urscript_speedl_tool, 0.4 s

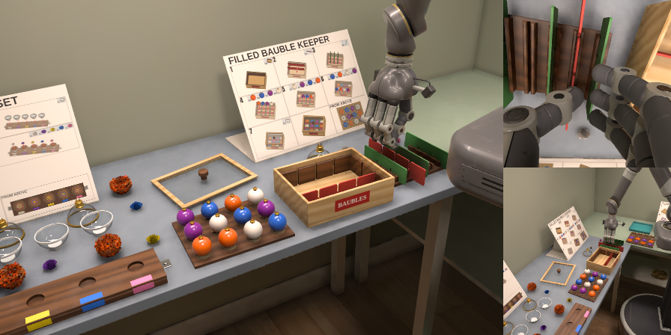R 303 553 1098, -6 100 -4, -83 -8 -55, 6, tips 0 -16 176, 30 14 178, 0 14 178, -30 14 178. Base. Camera 1455, -3 49 87, 100 7 0

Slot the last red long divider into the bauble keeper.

speedl(in_tool([-0.006, -0.042, 0.029, 0.01, -0.03, 0.26]), a=5)
rq_move(244)
set_thumb([0.000, 0.000, 0.000])
set_index([0.000, 0.000, 0.000])
set_middle([0.000, 0.000, 0.000])
set_ring([0.000, 0.000, 0.000])
set_base([0.000, 0.000, 0.000])
